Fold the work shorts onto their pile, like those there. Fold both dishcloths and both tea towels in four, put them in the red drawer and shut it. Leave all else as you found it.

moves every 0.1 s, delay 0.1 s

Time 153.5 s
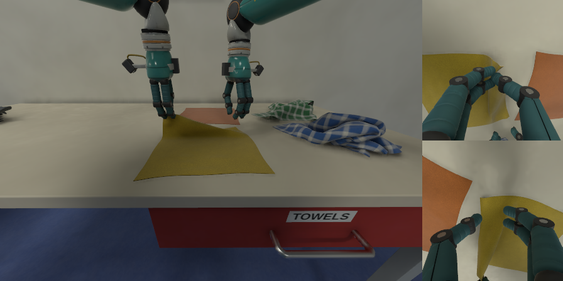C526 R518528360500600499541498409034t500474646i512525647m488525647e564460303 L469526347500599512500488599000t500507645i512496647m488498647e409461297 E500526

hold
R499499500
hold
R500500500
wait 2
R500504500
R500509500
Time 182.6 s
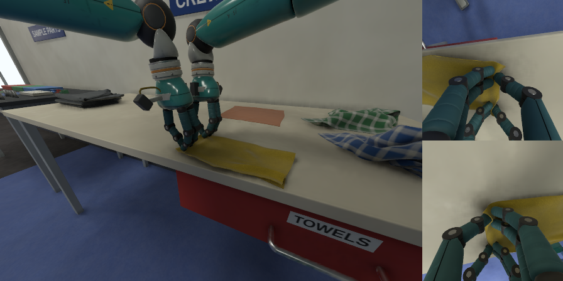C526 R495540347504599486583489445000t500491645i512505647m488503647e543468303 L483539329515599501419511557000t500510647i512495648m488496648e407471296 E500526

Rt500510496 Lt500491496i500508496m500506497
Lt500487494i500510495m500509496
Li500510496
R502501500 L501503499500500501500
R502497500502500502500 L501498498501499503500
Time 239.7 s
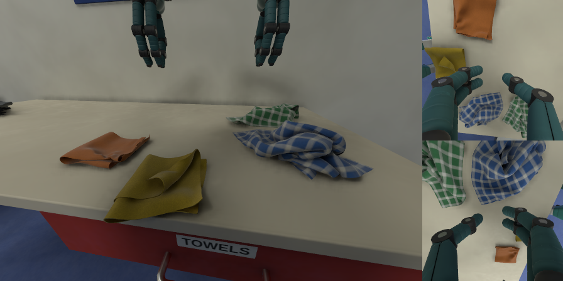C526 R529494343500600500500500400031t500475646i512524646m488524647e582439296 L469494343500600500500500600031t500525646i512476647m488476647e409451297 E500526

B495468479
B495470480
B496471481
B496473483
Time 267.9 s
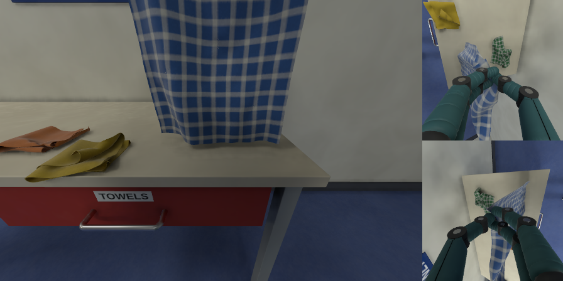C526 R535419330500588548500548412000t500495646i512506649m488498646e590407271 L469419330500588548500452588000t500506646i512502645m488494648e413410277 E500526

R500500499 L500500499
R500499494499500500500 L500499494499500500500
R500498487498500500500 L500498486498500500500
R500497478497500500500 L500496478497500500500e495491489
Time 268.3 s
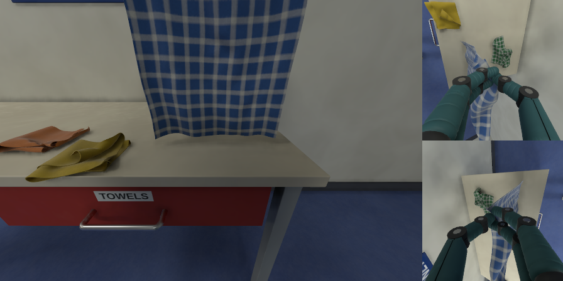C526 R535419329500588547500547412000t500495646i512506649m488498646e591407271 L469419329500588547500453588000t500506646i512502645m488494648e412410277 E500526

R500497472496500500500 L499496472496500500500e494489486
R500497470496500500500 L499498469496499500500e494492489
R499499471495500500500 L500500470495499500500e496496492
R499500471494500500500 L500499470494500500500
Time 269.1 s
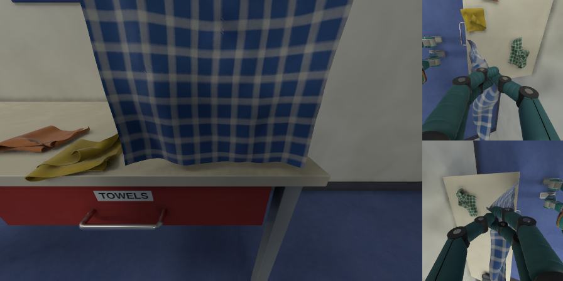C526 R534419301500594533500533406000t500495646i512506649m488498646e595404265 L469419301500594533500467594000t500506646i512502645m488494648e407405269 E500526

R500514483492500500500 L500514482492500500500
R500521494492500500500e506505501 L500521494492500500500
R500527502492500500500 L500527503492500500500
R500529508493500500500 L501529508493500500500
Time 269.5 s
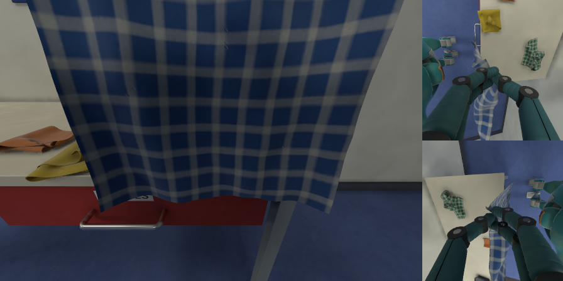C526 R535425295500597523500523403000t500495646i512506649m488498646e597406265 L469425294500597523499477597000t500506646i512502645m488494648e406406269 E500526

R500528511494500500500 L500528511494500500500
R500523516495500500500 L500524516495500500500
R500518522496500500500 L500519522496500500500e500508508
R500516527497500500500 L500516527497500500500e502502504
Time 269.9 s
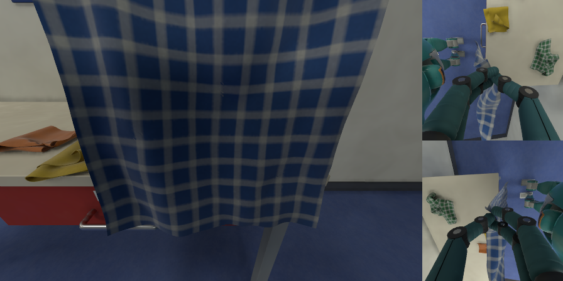C526 R535438300500599513500513401000t500495646i512506649m488498646e598412271 L469438300500599513499487599000t500506646i512502645m488494648e404413275 E500526

R499516530498500501500 L500515529498500500500e504502504
R499516530 L500516529499500500500e505506508
R500515528 L500516528e505508510
R500514526500499500500 L500515527
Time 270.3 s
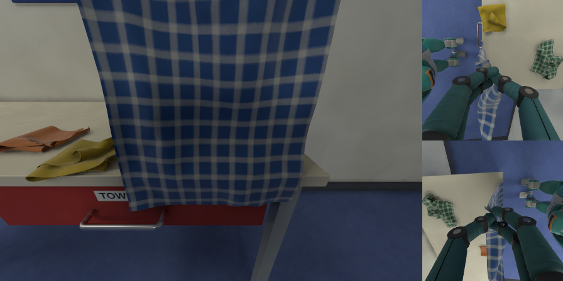C526 R534445313500599510500510400000t500495646i512506649m488498646e595415276 L469445313500600510499490600000t500506646i512502645m488494648e406415278 E500526

R500515526 L500515526
R500515526 L500515526500500500500
R500515526 L500515526
R500515527 L500515526
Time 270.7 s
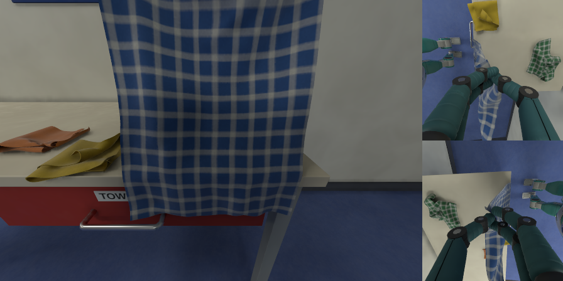C526 R534451323500600509501509400000t500495646i512506649m488498646e593419280 L469451323500600510499490600000t500506646i512502645m488494648e408418282 E500526

R499516527 L500515526
R499515527 L500515527
R500515526 L500515526
R500516526501501500500 L500516526
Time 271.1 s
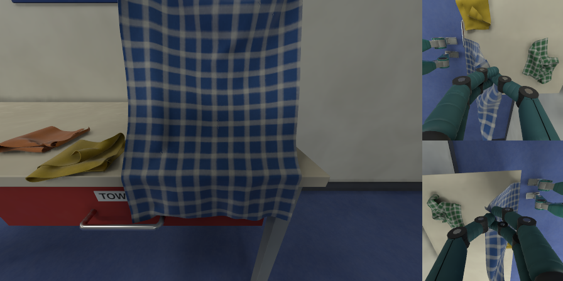C526 R534458335500600509501509400000t500495646i512506649m488498646e589423285 L469458335500600510500490600000t500506646i512502645m488494648e412422286 E500526

R500516526e490506508 L500516526501500500500
R500515526502500500500 L500516526502500500500
R500515526 L499515526
R500517526502500500500 L500516526502500500500
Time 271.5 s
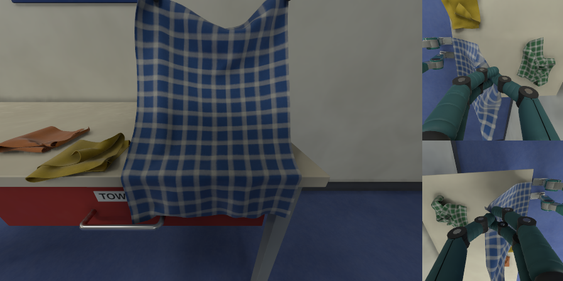C526 R534465347500599511500511401000t500495646i512506649m488498646e585426289 L469465347500599511499489599000t500506646i512502645m488494648e417427290 E500526

R500516527 L500516526
R500516526502500500500 L500515526502500500500
R499516526 L500516526
R499516526502500500500 L500517525502500500500
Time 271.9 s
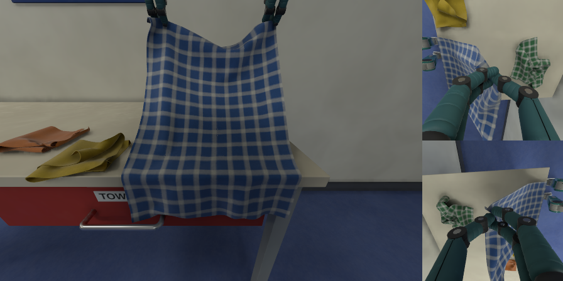C526 R534472359500599513500513401000t500495646i512506649m488498646e579431293 L469472359500599513499487599000t500505645i512502645m488494648e423431295 E500526

R500515525 L500516524
R500513519 L500512519
R500508512501500500500 L500507513
R500503505 L500503506501500500500
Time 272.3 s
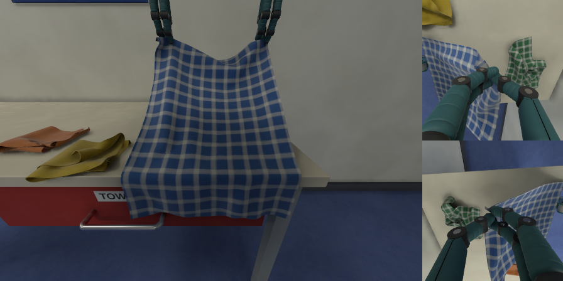C526 R534479369500599514500514401000t500495646i512506649m488498646e571436297 L469479369500599514499486599000t500505645i512502645m488494648e431436298 E500526

R500501501501500500500
L500500500501500500500
hold
hold
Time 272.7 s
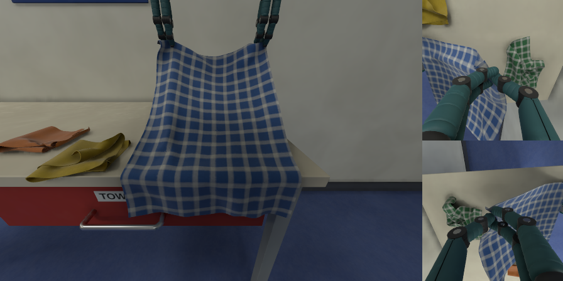C526 R534480370500599515500515401000t500495646i512506649m488498646e570436298 L469480370500599515500485599000t500505645i512502645m488494648e432437298 E500526

hold
hold
hold
hold
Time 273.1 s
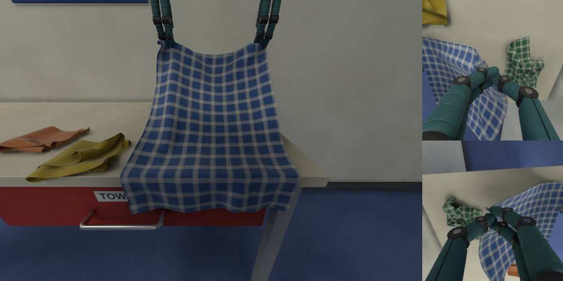C526 R534480370500599515500515401000t500495646i512506649m488498646e570436298 L469480370500599515499485599000t500505645i512502645m488494648e432437298 E500526

hold
hold
hold
hold
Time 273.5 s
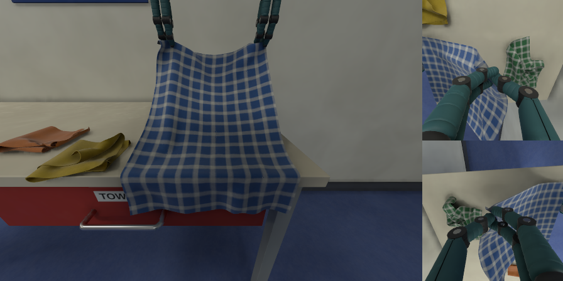C526 R534480370500599515500515401000t500495646i512506649m488498646e570436298 L469480370500599515499485599000t500505645i512502645m488494648e432437298 E500526

hold
hold
hold
hold
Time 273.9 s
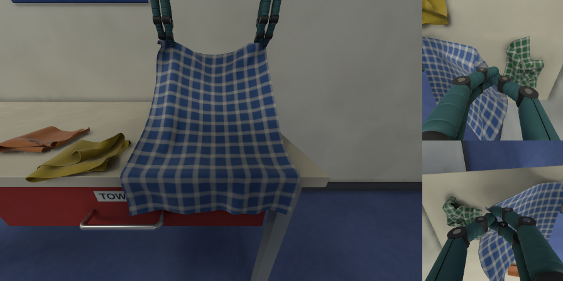C526 R534480370500599515500515401000t500495646i512506649m488498646e570436298 L469480370500599515499485599000t500505645i512502645m488494648e432437298 E500526

hold
R500496502501500500500 L499496501501500500500
R500492503 L498492503
R500488504502500500500 L498488504502500500500
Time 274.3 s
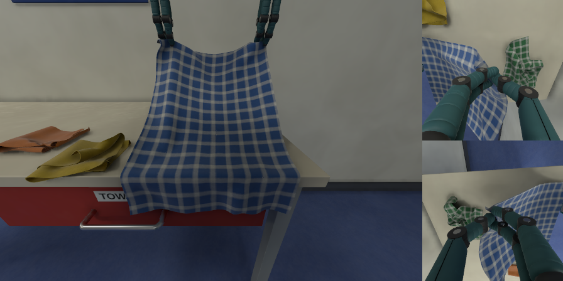C526 R534478371500599516500516401000t500495646i512506649m488498646e569436298 L468478371500599516499484599000t500505645i512502645m488494648e432436298 E500526

R500486505503500500500 L498485505503500500500
R501484506504500500500 L496483506504500500500
R501483506504500500500 L496483506504501500500
R501484506503500500500 L496484506503500500500
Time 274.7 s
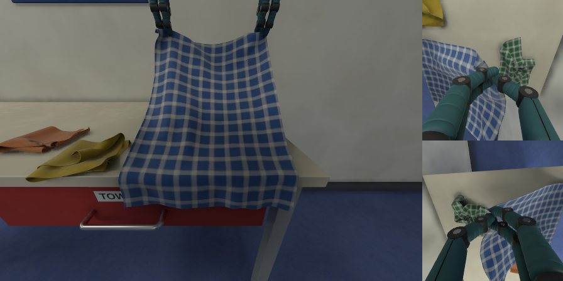C526 R535472373500598520500520402000t500495646i512506649m488498646e568434297 L467472373500598520500480598000t500505645i512502645m488494648e434434297 E500526

R500484506503500500500 L497485506503500500500
R500488505503500500500 L498488504503500500500
R500492503 L499492503
hold
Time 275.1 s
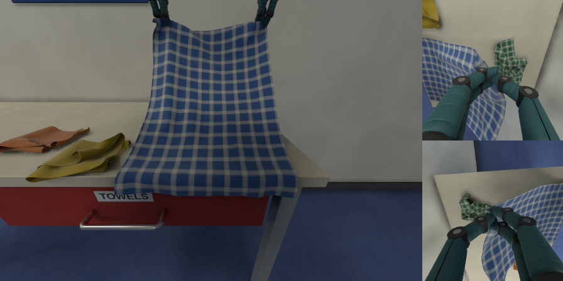C526 R535466376500597524500524403000t500495646i512506649m488498646e565431296 L466466376500597525500475597000t500505645i512502645m488494648e435432297 E500526

L500499500
hold
hold
hold
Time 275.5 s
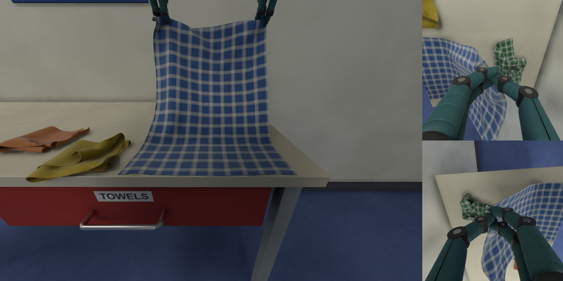C526 R535466376500597524500524403000t500495646i512506649m488498646e564431296 L466466376500597525500476597000t500505645i512502645m488494648e436431296 E500526

hold
hold
hold
hold
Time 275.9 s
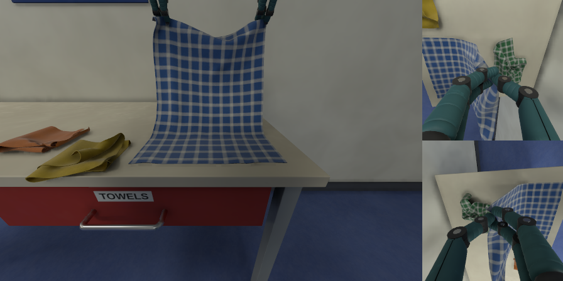C526 R535466376500597524500524403000t500495646i512506649m488498646e564431296 L466466376500597525500475597000t500505645i512502645m488494648e436431296 E500526

hold
hold
hold
hold
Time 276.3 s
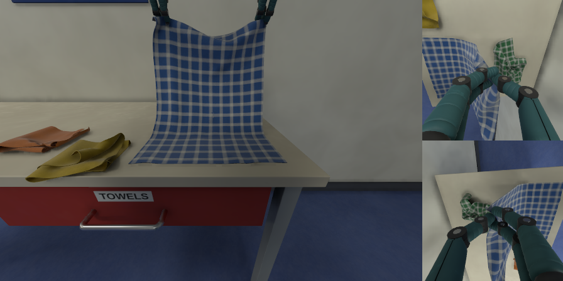C526 R535466376500597524500524403000t500495646i512506649m488498646e564431296 L466466376500597525500475597000t500505645i512502645m488494648e436431296 E500526

hold
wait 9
R503498501502500500500 L500498502502500500500
R505495503503500500500 L499496503503500500500
R506494503503500500500 L499495503503500500500
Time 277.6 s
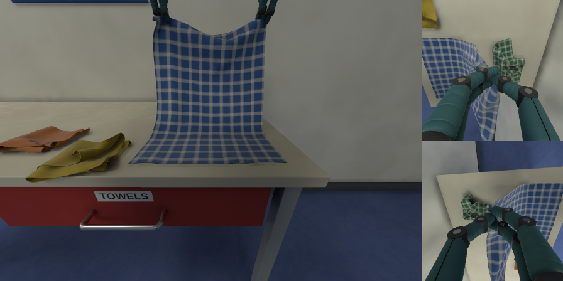C526 R535465376500597526500526403000t500495646i512506649m488498646e565431296 L466465376500596526500474596000t500505645i512502645m488494648e436431296 E500526

R505495503503500500500 L499495503503500500500
R504497502
L499499500501500500500
hold
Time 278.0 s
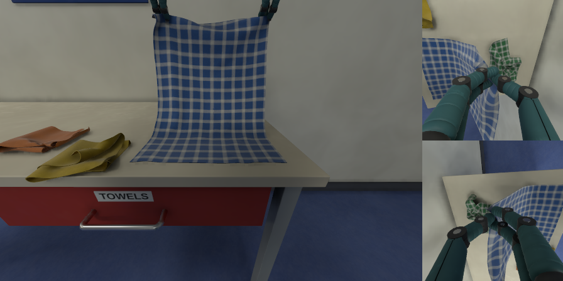C526 R537463377500596529500529404000t500495646i512506649m488498646e567430296 L465463377500596530500470596000t500505645i512502645m488494648e434430296 E500526

L500500500
hold
R500504500 L500504500
R500511500 L500510500
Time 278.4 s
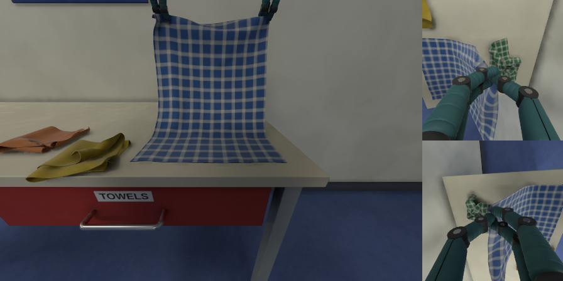C526 R537463377500596529500529404000t500495646i512506649m488498646e567430296 L465464377500595530500470595000t500505645i512502645m488494648e434430296 E500526

R500519500 L500518500
R500526500 L500526500
R500529500 L499530500
R500528499 L500529500
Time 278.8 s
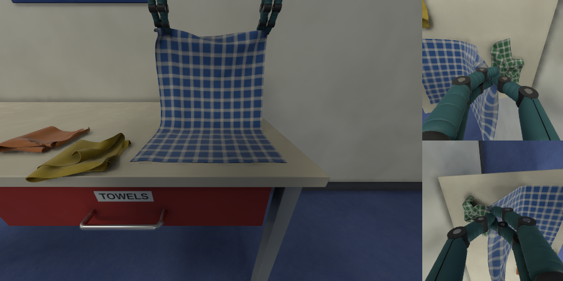C526 R537474377500596529500529404000t500495646i512506649m488498646e573434296 L465474377500596530500470596000t500505645i512502645m488494648e428435297 E500526

R500526498 L500526499
R500525498501500500500 L500525498e490507500
R500523495 L500523495501500500500
R500521489501500500500 L500520489502500500500
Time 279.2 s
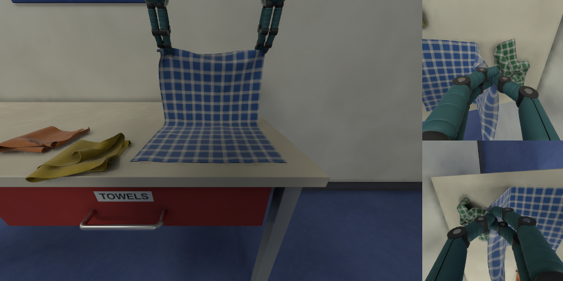C526 R537485376500595530501530405000t500495646i512506649m488498646e577438297 L466484376500595530500470595000t500505645i512502645m488494648e425438297 E500526

R500518482502500500500 L500519482
R500517476502500500500e524498491 L500518476502500500500
R500517473502500501500e525497489 L500517473
R500517473 L500517473501500500500
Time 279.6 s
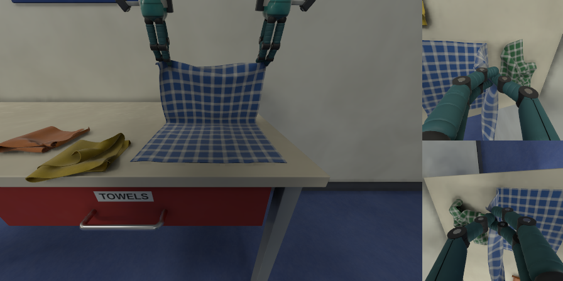C526 R537494366500594533500533406000t500495646i512506649m488498646e589438293 L466494366500594533500467594000t500505645i512502645m488494648e412439294 E500526

R501518474501500500500 L500518474502500500500
R500517476502500500500 L500517476503500499500
R500517476503500500500 L500517477503500500500
R500516477503500500500 L500517477502501500500
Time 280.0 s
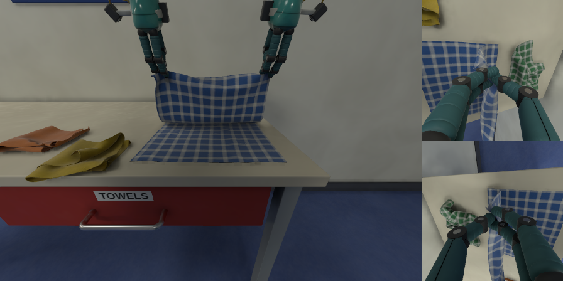C526 R537501355500593537500537407000t500495646i512506649m488498646e597439289 L466501355500593537499463593000t500505645i512502645m488494648e404440291 E500526

R501517477503500500500 L500517477502500500500e487500493
R500518477503500500500 L500517478503500500500e490499494
R500517477502500500500 L500517477503500500500
R500518477502500500500 L500518477503500500500
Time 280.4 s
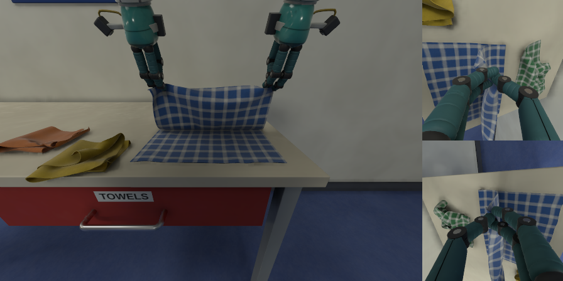C526 R537508346500591541500541409000t500495646i512506649m488498646e601440287 L466508346500591541500459591000t500505645i512502645m488494648e401440289 E500526

R501518477503500500500 L500517478503500500500
R500518477504500500500 L500518477503500500500
R500518478504500500500i500488494 L500518478504500500500
R500519478503500500500e503505499 L500519478504500500500
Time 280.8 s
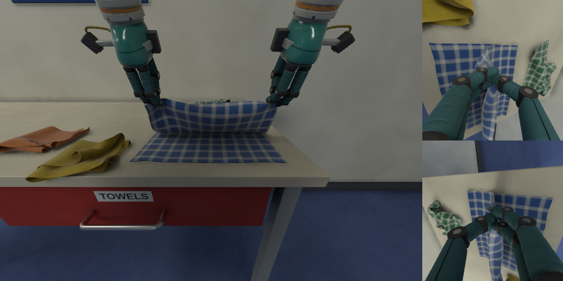C526 R537516336500589546500546411000t500495646i512506649m488498646e604443285 L466516336500589546500454589000t500505645i512502645m488494648e397443288 E500526

R500518478503500500500 L500519478503500500500
R500518478504500500500 L500518478503500500500
R501517481503500500500 L501516481503500500500e500506502
R500512487502500500500 L501512487503500500500
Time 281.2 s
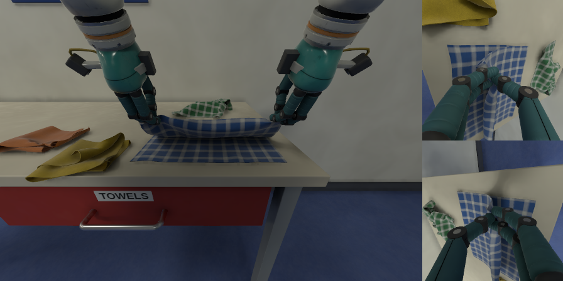C526 R537524327500586551500551414000t500495646i512506648m488498646e606447285 L466524327500586550500450586000t500505645i512502645m488494648e396447288 E500526

R500506493 L500507493
R500504497
hold
hold
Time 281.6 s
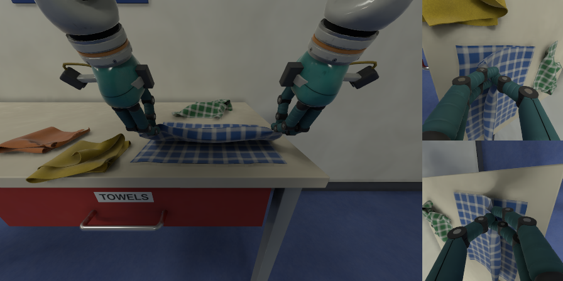C526 R537527324500586552500552414000t500495646i512506648m488498646e606449285 L466527324500585552500448585000t500505645i512502645m488494648e396450288 E500526

hold
R500500500501500500500
hold
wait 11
R500502498501500500500 L500503498501500500500
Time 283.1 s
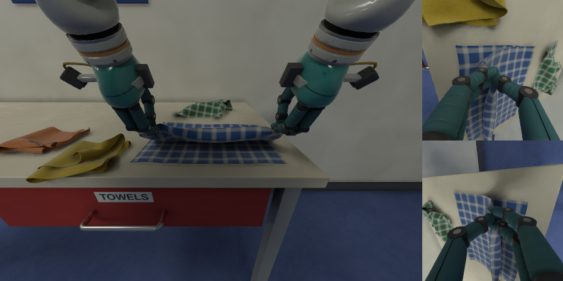C526 R537527324500585553500553415000t500495646i512506648m488498646e606449285 L466527324500585552500448585000t500505645i512502645m488494648e396450288 E500526

R500506496502500500500 L500506496503500500500
R500510494504500500500 L500509495504500500500
R500512493505500500500 L500511494505500500500
R500512493506500500500 L500513493506500500500
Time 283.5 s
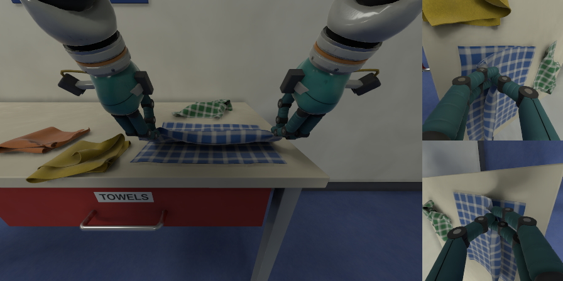C526 R537529322500583555501555417000t500495646i512506648m488498646e606452286 L465529323500583555500445583000t500505645i512502645m488494648e396452289 E500526

R500512493506501500500 L499512493506500500500
R500513492505500500500 L499512493506500500500
R500513492505500500500 L500512493506500500500
R500510494505500500500e496510504 L501509494504500500500e505509505
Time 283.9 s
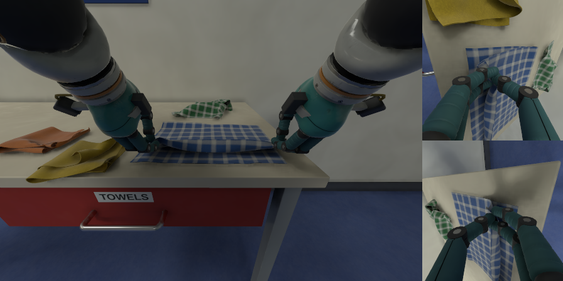C526 R537535319500578562500562422000t500495646i512506648m488498646e606458287 L465535320500578563500437578000t500505645i512502645m488494648e397459290 E500526

R500506497503500500500e497506503 L500506496502500500500
R500502499e499503501 L500502499
L500501500501500500500
L500500500
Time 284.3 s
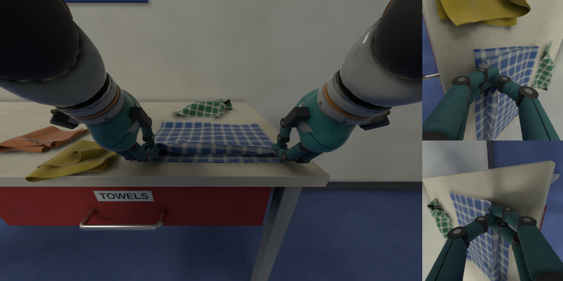C526 R537537318500575566500566425000t500495646i512506648m488498646e604461288 L465537318500575566500434575000t500505645i512502645m488494648e399461292 E500526

hold
hold
hold
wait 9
R500500501495500500500 L500500501494500500500i500504498
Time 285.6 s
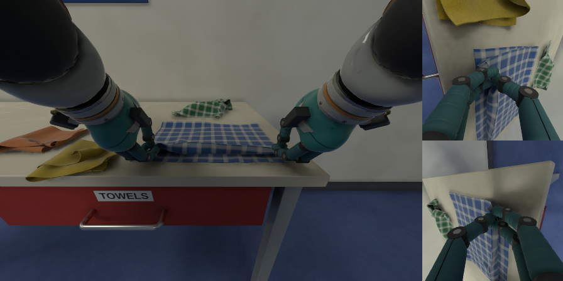C526 R537537318500575566500566425000t500495646i512506648m488498646e604461288 L465537318500575566500434575000t500505645i512502645m488494648e399461292 E500526

R500500502489500500500t500503497i500495496m500503499 L500500502488500500500t500497497i500497499m500504496
R500499502487500500500t500490500i500508498m500515501 L500499503487500500500t500510499i500485501m500492498
R500499502487500500500t500482500i500516498m500524501 L500499502487500500500t500518501i500483501m500483499
R500499502487500500500t500479501i500517499 L499499502487500500500t500520501i500478502m500482500
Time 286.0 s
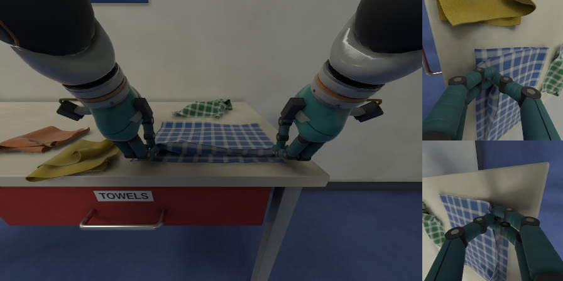C526 R538537318500586551500551414007t500487645i512513646m488510646e605456287 L465537319500586551500449586007t500514645i512491646m488487646e397456290 E500526

R500499502487500500500t500488500i500512500m500514500e498487499 L500499502487500500500t500512501m500488500e501487499
R500500501487500500500i500505500m500507500 L500500501487500500500m500495500
R500500501487500500500 L500501501487500500500t500501500m500499500
R500500502487500500500 L500501501487500500500
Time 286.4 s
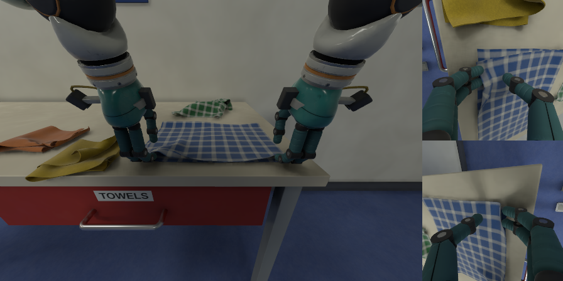C526 R538537318500594533500533406032t500475645i512524646m488524646e605452287 L465537319500594533500467594032t500525646i512477647m488476646e397452290 E500526

R499501502487500500500 L500501502487500500500
R500501501487500500500 L500501502487500500500
R500501501488499500500 L500501501488500500500
R500501501493499500500 L500501500492500500500
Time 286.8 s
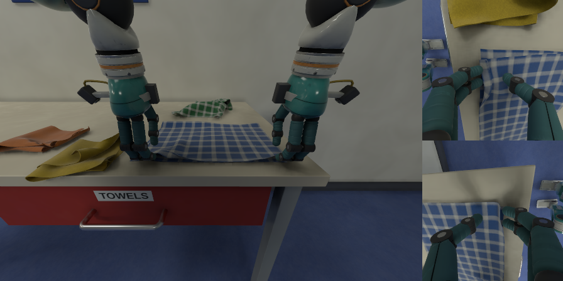C526 R537538319500599514500514401032t500475645i512524646m488524646e603451288 L465537319500599515500485599032t500525645i512476647m488476646e399452291 E500526

R500501500497500500500
L500500500
hold
R500500499 L500500499
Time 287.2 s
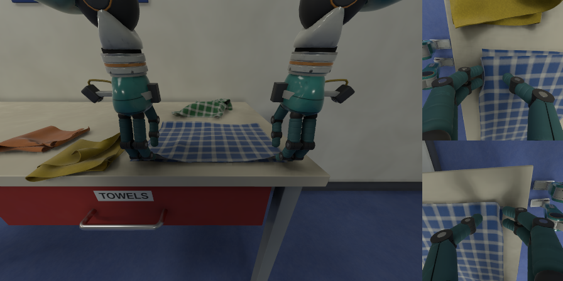C526 R537538318500599512500512401032t500475645i512524646m488524646e603451289 L465538319500599512500488599032t500525645i512476647m488476646e399452291 E500526

R500500494499500500500 L500500494499500500500
R501498489498500500500e501495498 L500498489497500500500
R500491490496500500500 L501492490496500500500
R498484494496500500500 L502485494496500500500
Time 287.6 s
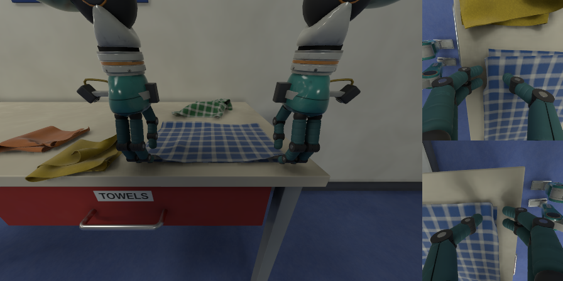C526 R538537315500600509500509400032t500475645i512524646m488524646e603451288 L465537316500600509500491600032t500525645i512476647m488476646e398452291 E500526

R497481498497502500500 L502481498497502500500
R496480500497503500500 L503480501497503500500e503488499
R495480504497505500500 L504481506497505500500
R494482508498506500500 L506482510498506500500
